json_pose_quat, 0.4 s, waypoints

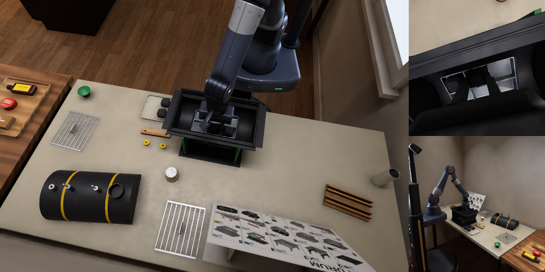R 379 -180 878, 0 0 -100, -18 -98 0, 37. Base. Camera 818 -218 1630, -47 0 -88, -3 100 1
{"arm": {"position": [0.379, -0.180, 0.878], "rotation": [0.001, -0.996, 0.093, 0.001], "gripper": 0.037}, "base": [0.000, 0.000, 0.000]}

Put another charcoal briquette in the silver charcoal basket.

{"arm": {"position": [0.380, -0.180, 0.878], "rotation": [-0.003, -0.996, 0.093, 0.001], "gripper": 0.052}}
